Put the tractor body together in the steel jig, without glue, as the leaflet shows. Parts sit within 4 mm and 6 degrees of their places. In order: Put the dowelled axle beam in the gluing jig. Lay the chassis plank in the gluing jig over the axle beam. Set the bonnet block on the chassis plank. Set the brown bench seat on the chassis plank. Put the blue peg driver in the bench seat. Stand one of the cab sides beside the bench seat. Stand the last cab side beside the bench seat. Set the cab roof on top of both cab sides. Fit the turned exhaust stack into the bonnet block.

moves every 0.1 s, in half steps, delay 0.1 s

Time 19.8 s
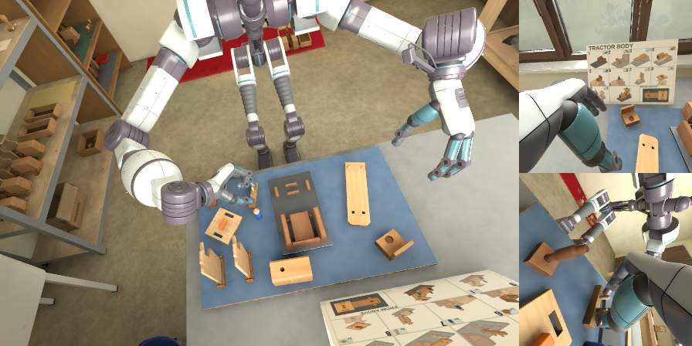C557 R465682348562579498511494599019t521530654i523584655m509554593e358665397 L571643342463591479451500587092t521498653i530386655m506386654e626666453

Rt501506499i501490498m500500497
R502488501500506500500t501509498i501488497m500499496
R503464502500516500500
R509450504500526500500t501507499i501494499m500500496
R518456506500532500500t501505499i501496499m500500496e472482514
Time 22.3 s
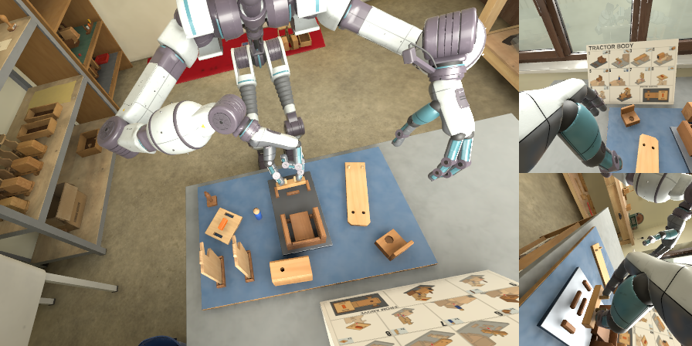C557 R497672351514579440599494515018t521530653i523581655m509556579e357660396 L571643342463591479451500587092t521498653i530386655m506386654e626666453

R500510500t500504499i500496499m500500501
Rm500499503
R500500500
Rm500499503
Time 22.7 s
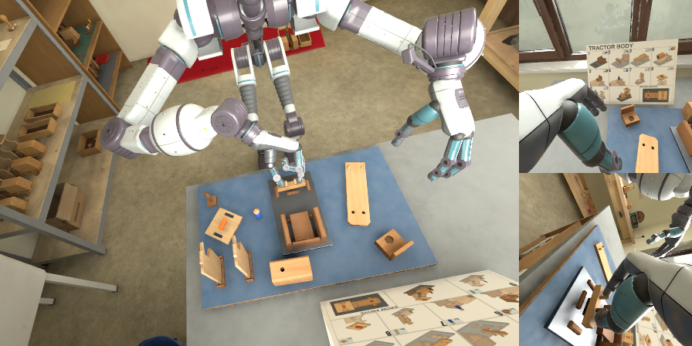C557 R497675352514579440599494514019t521529653i523582655m509556580e357661397 L571643342463591479451500587092t521498653i530386655m506386654e626666453

hold
R500502500
R502508501496500499500
R502514504493500500500
R502518504494500501500
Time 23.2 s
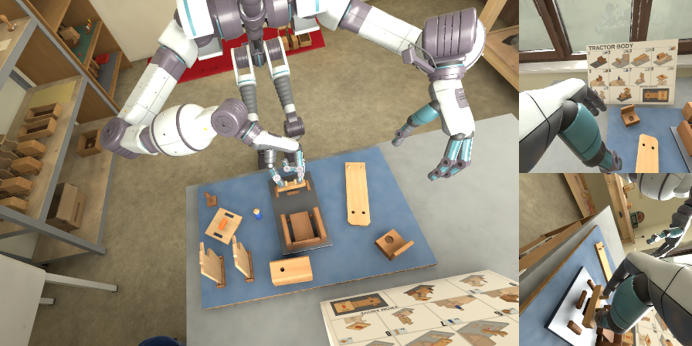C557 R497675351514578440599494514018t521529653i523582655m509555583e357662397 L571643342463591479451500587092t521498653i530386655m506386654e626666453

R502518501
R500518500
R500516500
hold
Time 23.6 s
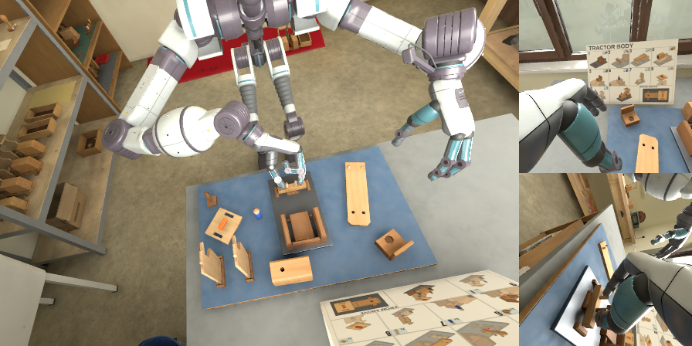C557 R497678352513577438599494515018t521529653i523582655m509555583e357664398 L571643342463591479451500587092t521498653i530386655m506386654e626666453

R500504500
hold
hold
Rt500502500i500498500
Rt501500500i500499500
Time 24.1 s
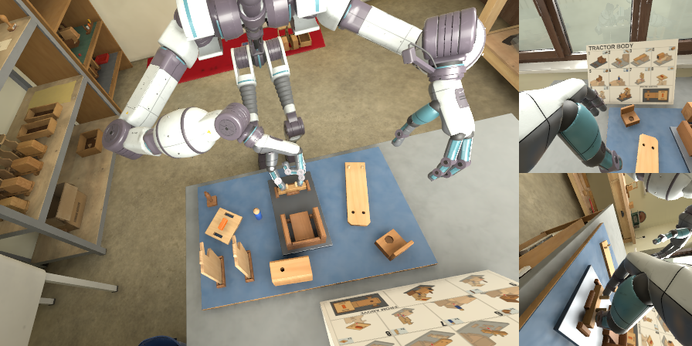C557 R497680352513577438599494515018t521529653i523582655m509555583e357665398 L571643342463591479451500587092t521498653i530386655m506386654e626666453

Rt500499500i500501500
Rt500499500
Rt500499500i500501500
Rt500499500i500501500
Rt500495500i499505500
Rt501491500i499510500m500500503
Rt501493500m500500507
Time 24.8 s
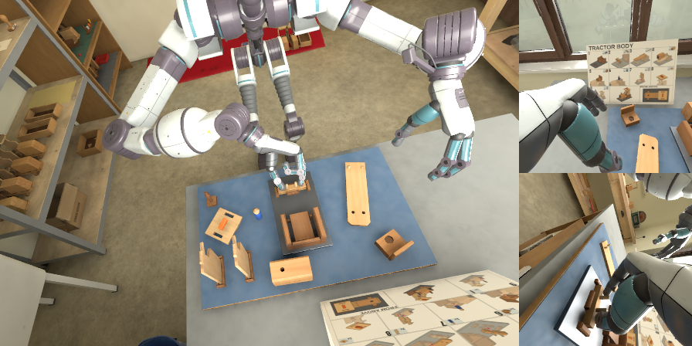C557 R497680352513577438599494515022t521527653i523585655m509555583e357665398 L571643342463591479451500587092t521498653i530386655m506386654e626666453

Rm500500508
Rm499500507
hold
hold
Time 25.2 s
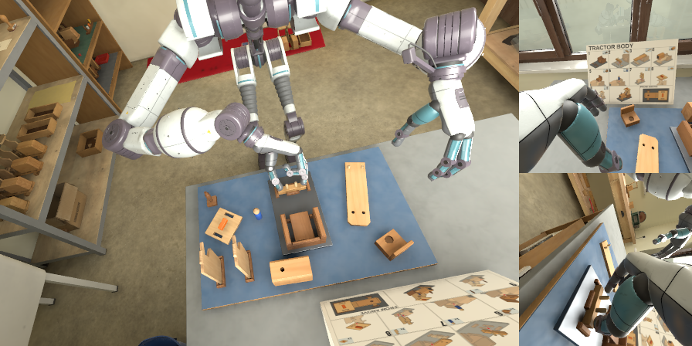C557 R497680352513577438599495515033t521521653i522593655m509554591e357665398 L571643342463591479451500587092t521498653i530386655m506386654e626666453

Rt501499500m500500501
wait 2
R495472496500498500500t501499501 L484516501502486494500
R487444490 L470532500506474489500
R463426475494496501500e472448501 L460540500508468486500
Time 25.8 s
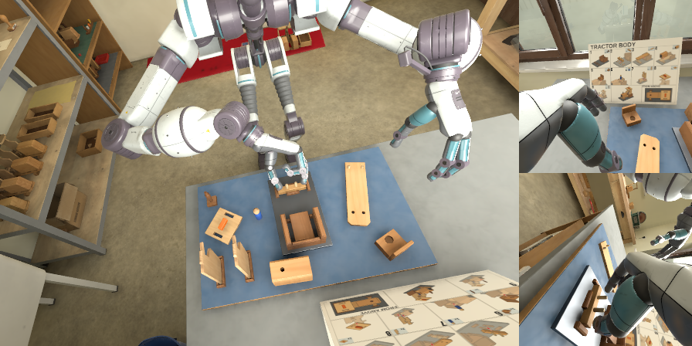C557 R497679352514577438599495515034t522520653i522594655m508554593e356664398 L570644342465591479448500585092t521498653i530386655m506386654e626666453

R441428461492492501500t500502500 L461538499510466487500
R424432448490490500500t500503500 L460538500511466488500e474486451
R417440444490488500500 L460538500512466487500e479470452
R415444444490488500500 L461538499512466487500e481460451
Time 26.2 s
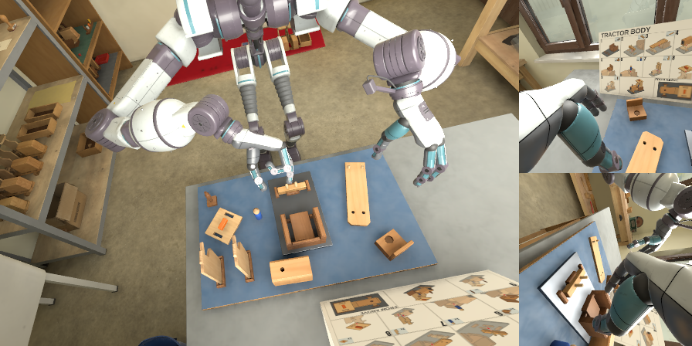C557 R485662343517573434598496521033t522521654i522594655m508554593e349654400 L562653342479595478428500569092t521498653i530386655m506386654e620667444

R416444445489490502500 L461538499513468490500e481450451
R422450447490490500500 L464536498513470490500e495418456
R431454451490490500500 L467530498512472491500e505386464
R437458458490492500500 L471528499512472494500e501372466
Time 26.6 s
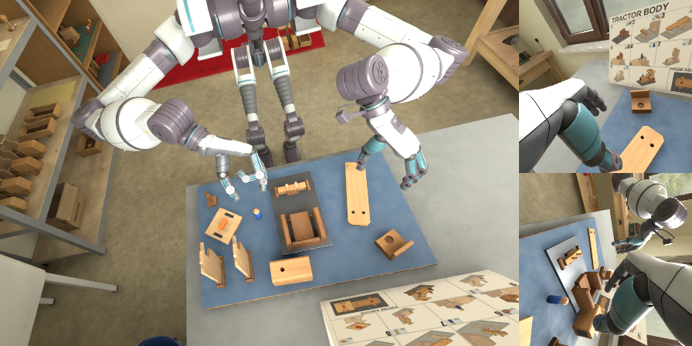C557 R469651332522568430596498529032t522522654i522594655m508554593e338647408 L555661342491598482414502551092t521498653i530386655m506386654e618656435

R441460461492492501500 L470530497514472495500e487374460
R454470468494494501500 L468534499514470495500e472382454
R474484481 L467536498515470494500e458394449
L465536497516468495500e450404450
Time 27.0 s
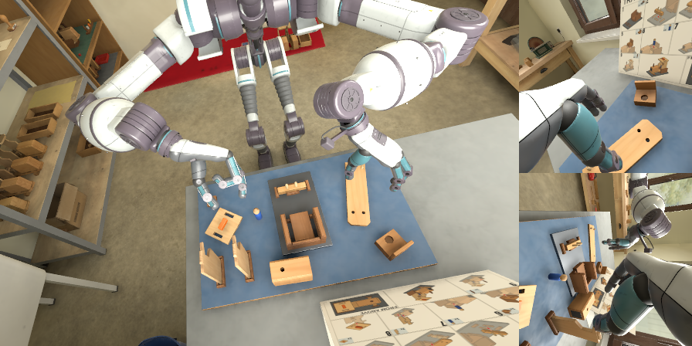C557 R458644325526565428594500534032t522522654i522594655m508554593e334644412 L549668342498599489405502532092t521498653i530386655m506386654e616631427

L465536497515468496500e439420447
L471534499512472497500e445438457
L483530500508484499500e468464476
L496518499e486480492
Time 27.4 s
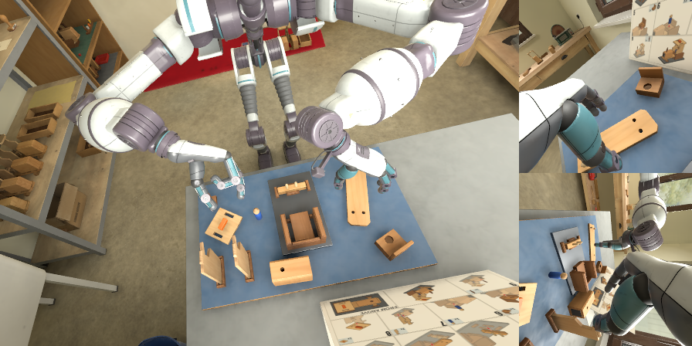C557 R458644325526565428594500534032t522522654i522594655m508554593e334644412 L544675342502600498401503512092t521498653i530386655m506386654e605615417

Re499502502 L502510501
hold
hold
hold
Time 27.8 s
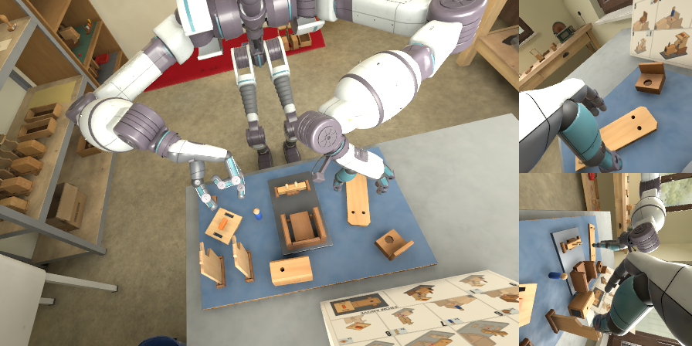C557 R458644325526565428594500534032t522522654i522594655m508554593e334644412 L544677342502600499401502511092t521498653i530386655m506386654e603613416

L500510500501500498500m500501500e497494498
L502522501500500497500t500496500i500503500m500505500e496486499
Re499500502 L503528500i500504500e496488499
R498498499 L501524498t500496500m500505500e496484499
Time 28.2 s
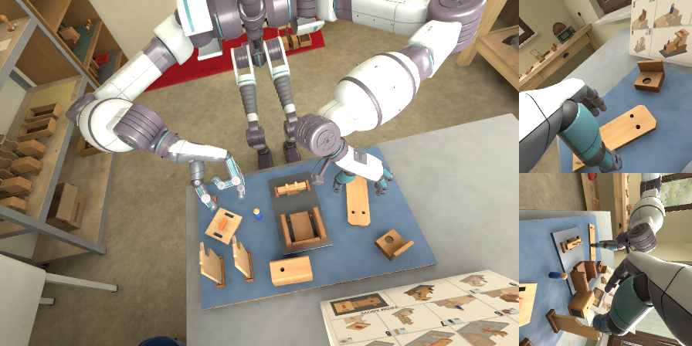C557 R458644324526565428594500534031t522522654i522594655m508554593e334644412 L544680342503600499401503511088t522497653i530387655m506389654e603612416

L500528503t500496500i500504500m500505500e497494498
L500512497t500496500i500504500m500505500e496484499
Lt500496500i500504500m500505500
Lt500496500i500504500m500505500
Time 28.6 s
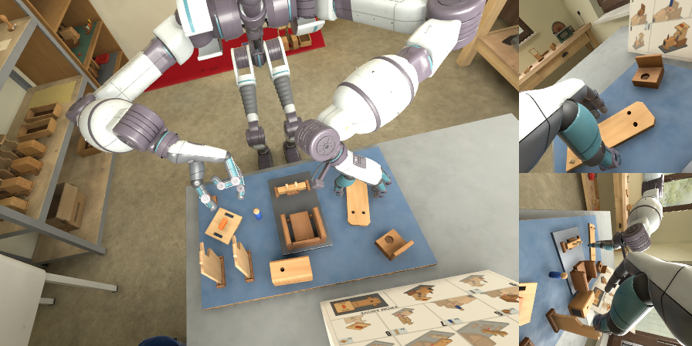C557 R458644324526565428594500534031t522522654i522594655m508554593e334644412 L544684341503600499401503512078t522492653i530392655m506395655e602609416

Lt500496500i500504500m500505500
Lt500496500i500504500m500505500
Lt500496500i500504500m500505500
Lt500496500i500504500m500505500
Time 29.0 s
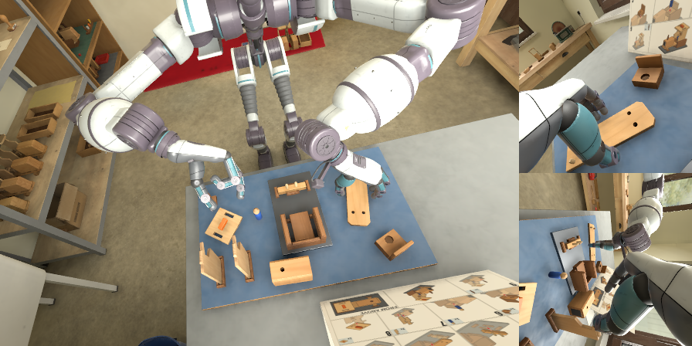C557 R458644325526565428594500534031t522522654i522594655m508554593e334644412 L544684341503600498401503511068t522488653i530397655m506401655e601609416

Lt500496500i500505500m500505500
Lt500496500i500505500m500505500
Lt500496500i500505500m500505500e497488500
Lt500496500i500505500m500505500
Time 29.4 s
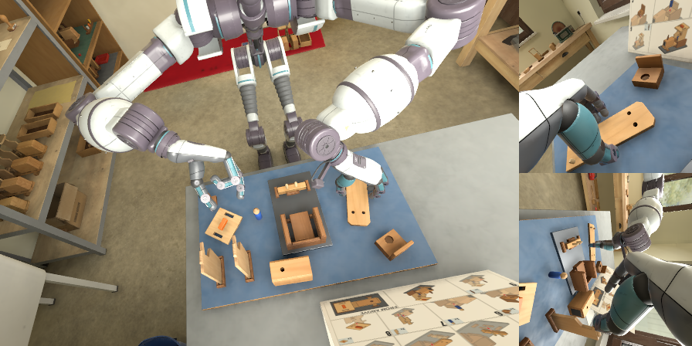C557 R458644325526565428594500534031t522522654i522594655m508554593e334644412 L544684342503600498401503512058t522483653i530403655m506407655e601609416

Lt500496500i500506500m500505500e494476498
L499502502t500495500i500506500m500505500e494474501
L498498499t500495500i500506500m500499500e496476502
Re499490502 L498496499t499500500i500506500e494478501
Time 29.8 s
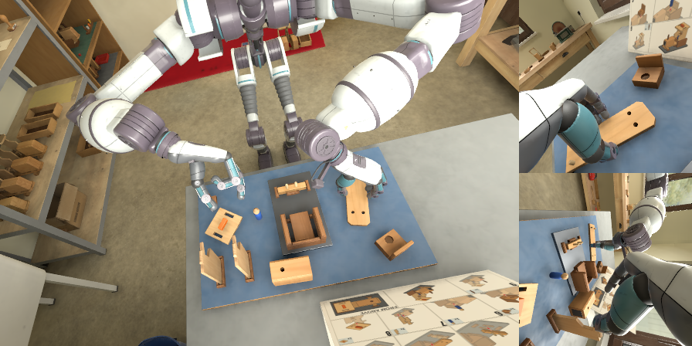C557 R458644324526565428594500534031t522522654i522594655m508554593e334645412 L544684342503600498401503512048t522479653i530410655m506412655e600605416

Li500506500m500498500e494490498
Li500506500
Li500506500
Lt500501500i500506500
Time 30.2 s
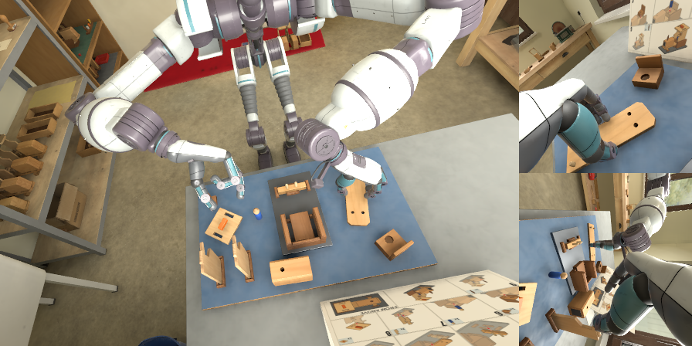C557 R458644325526565428594500534031t522522654i522594655m508554593e334644412 L544684342503600498401503511046t521479654i530417655m506410655e599602416

Lt501492499i500504499m500502499
Lt501482497i500509497m500505498
Lt502473495i500513495m500508498
L500486500500508500500t502474494i500515495m500507498
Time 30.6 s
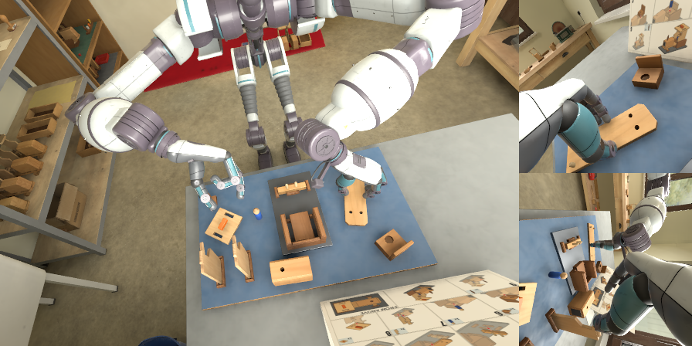C557 R458644325526565428594500534031t522522654i522594655m508554593e334644412 L544684342503600499401503511038t520475653i530419655m506413653e599602416

L500462500500522500500
L499442502500534500500t501489497i500508498m500507499e523466530
L499438502500538500500t498515505i500489504m500497502e527462535
L497458500500528500500t498513506i500492505m500499503e518476523
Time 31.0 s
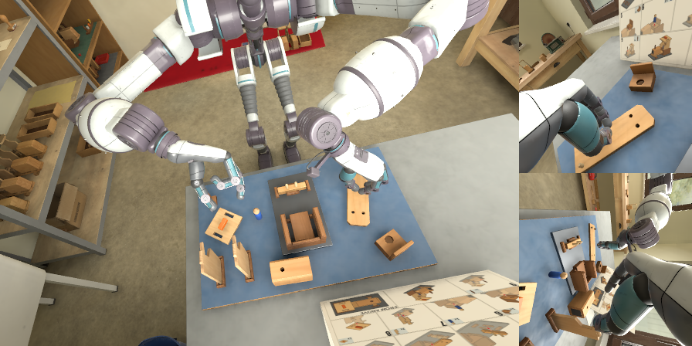C557 R458644324526565428594500534031t522522654i522594655m508554593e334644412 L544676342503600498404504528002t523451648i530434650m506421652e602598419

L498484499t499508505i500495504m500501503e509490512
Lt500498501m500503501
Lt500493500i500506500m500506500
Lt500493500i500506500m500506500
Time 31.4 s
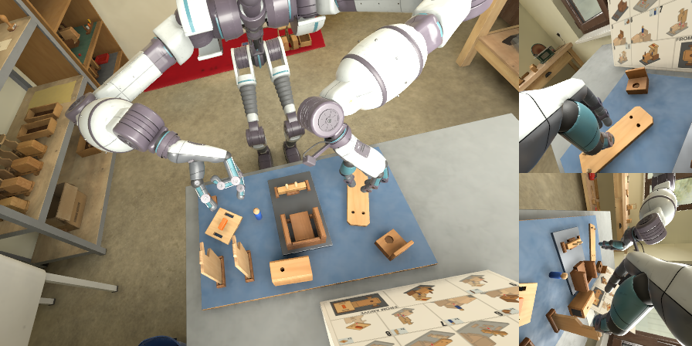C557 R458644324526565428594500534031t522522654i522594655m508554593e334644412 L543673342503600498407504536015t521460653i530428655m506421655e604595422

Li500506500m500506500
Lt500496500i500505500m500506500
Lt500500499i500499500m500503500
L500504500500498500500t500504500i500489501m500498500
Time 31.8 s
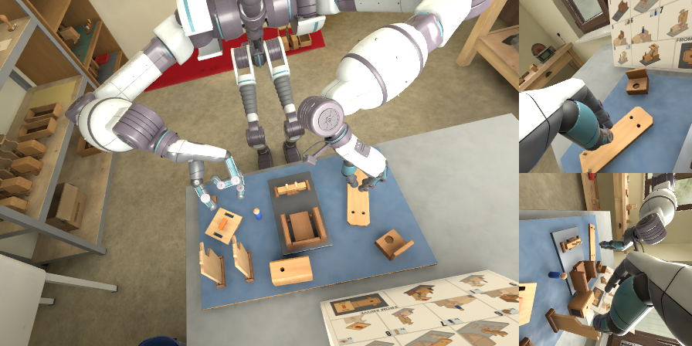C557 R458644325526565428594500534031t522522654i522594655m508554593e334644412 L543672342503600498407504536003t521454653i530434655m506427655e604595422

L502506501500494500500t500509500i500488499m500493499
L502506501500490500500t500511500i500487499m500490499
L503508500500490500500t500512500i500489499m500489500
L503508500500490500500t500512500i500488500m500488500
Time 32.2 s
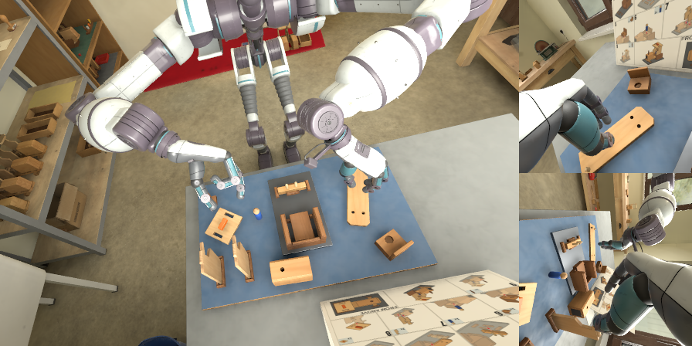C557 R458644325526565428594500534031t522522654i522594655m508554593e334644412 L544673342503600498405503532021t521463653i530422654m506421654e604596421

L503508500500490500500t500512500i500488500m500488500
L502506501500490500500t500511500i500488500m500489500
L502506501500492500500t500511500i500489500m500489500
L502506501500492500500t500512500i500489500m500489500
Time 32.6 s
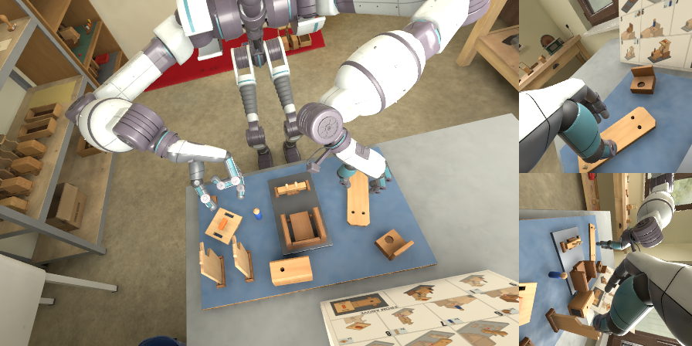C557 R458644325526565428594500534031t522522654i522594655m508554593e334644412 L544675342503600498403503525050t521477653i530407654m506407654e603597420

L503506500500492500500t500512500i500489500m500489500
L503506500500492500500
L500506500500494500500
L500506500500496500500
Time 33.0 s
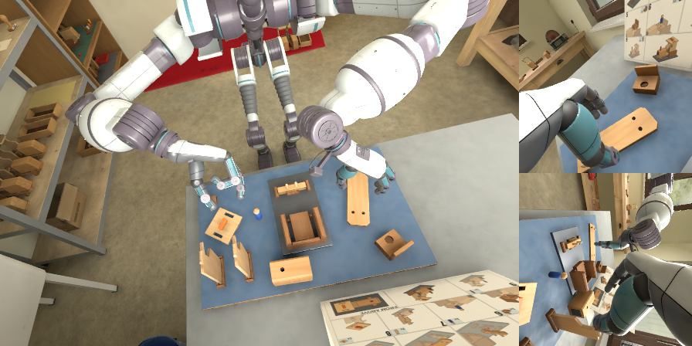C557 R458644325526565428594500534031t522522654i522594655m508554593e334644412 L545676342503600498402503520074t521489653i530395654m506395654e602598419

L500504500500496500500
L502504501500496500500
L500502500500496500500
L500502500
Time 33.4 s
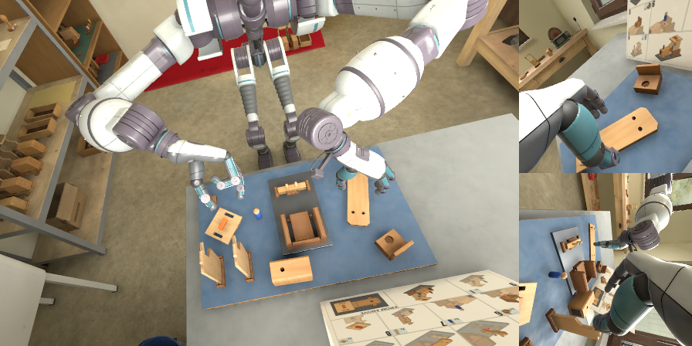C557 R458644325526565428594500534031t522522654i522594655m508554593e334644412 L545677342503600498402503517076t521490653i530394654m506394654e602599418

hold
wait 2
L502512501
L502524501e500508497
L501532498e496508495
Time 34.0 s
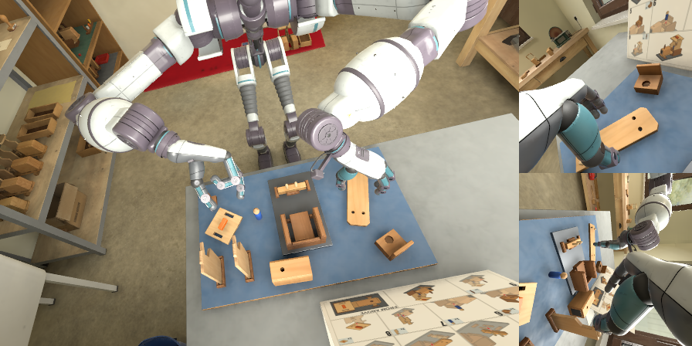C557 R458644325526565428594500534031t522522654i522594655m508554593e334644412 L545677342503600498401503516076t521490653i530394654m506394654e602599418

L500528497
L500524500
L502516501
hold
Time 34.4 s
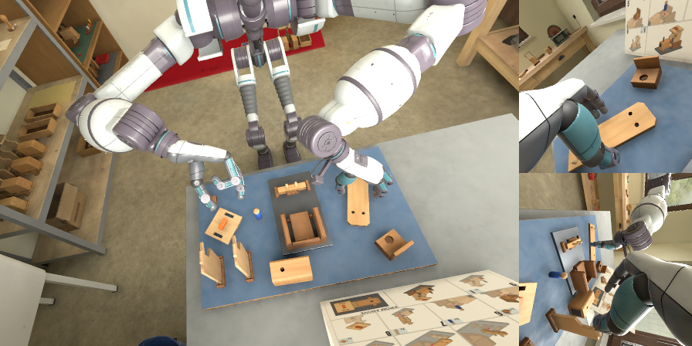C557 R458644324526565428594500534031t522522654i522594655m508554593e334644412 L545683342503600498401503516076t521490653i530394654m506394654e601601417

L500504500
hold
hold
hold
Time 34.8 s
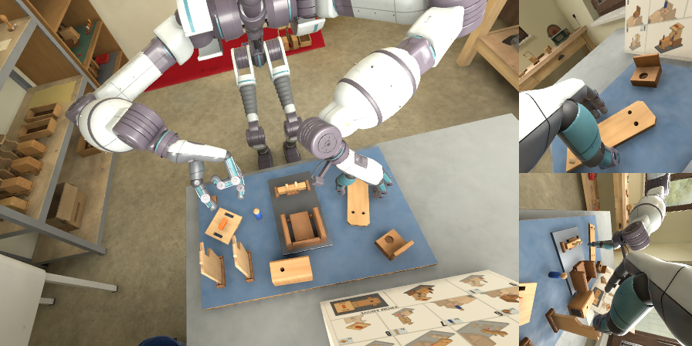C557 R458644325526565428594500534031t522522654i522594655m508554593e334644412 L545685342503600498401503516076t521490653i530394654m506394654e601602417

Lt500494500i500504500m500503500
Lt500492500i500505500m500505500
Li500505500
Lt500495500i500505500m500505500
Lt500497500i500505500m500505500
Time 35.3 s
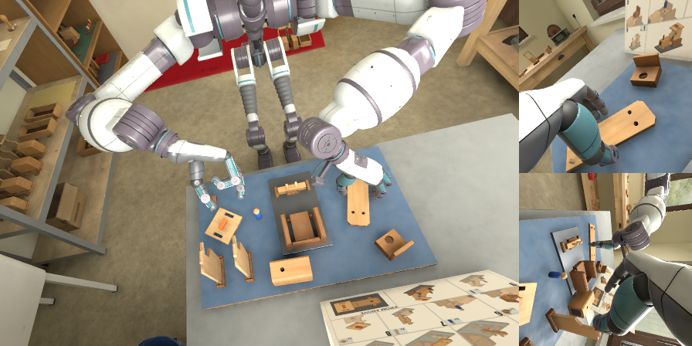C557 R458644325526565428594500534031t522522654i522594655m508554593e334644412 L545685342503600498401503516065t521484653i530399654m506398654e601602417

Lt500497500i500505500m500505500
Lt500497500i500505500m500505500
Lt500497500i500505500m500505500
Lt500496500i500505500m500505500
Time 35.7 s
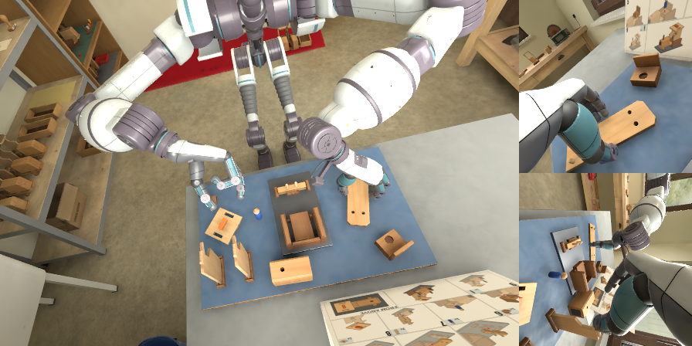C557 R458644325526565428594500534031t522522654i522594655m508554593e334644412 L545685342503600498401503516056t521480653i530404654m506404654e601602417

Lt500501500i500505500m500505500
Li500505500m500501500
Li500505500m500499500
Li500505500
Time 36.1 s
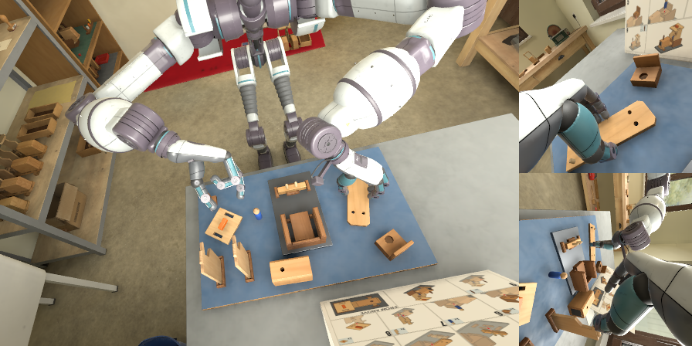C557 R458644325526565428594500534031t522522654i522594655m508554593e334644412 L545684342503600498401503516050t521480653i530410655m506409655e601602417

Li500505500
Li500505500
Li500506500
Li500506500
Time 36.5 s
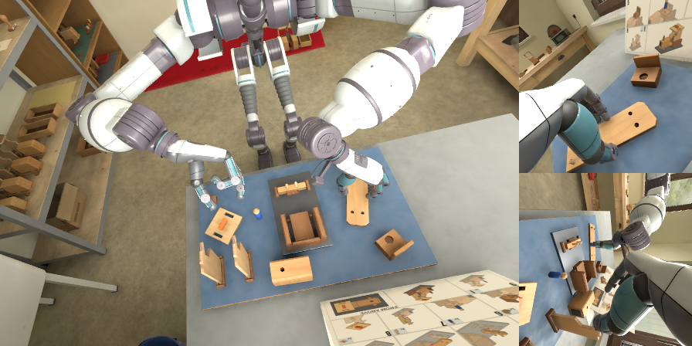C557 R458644325526565428594500534031t522522654i522594655m508554593e334644412 L545684342503600498401503516050t521481653i530415655m506407655e601602417

Li500506500
Lt500495500i500504499m500501500
Lt501485498i500509497m500505499
Lt502475496i500514495m500508498
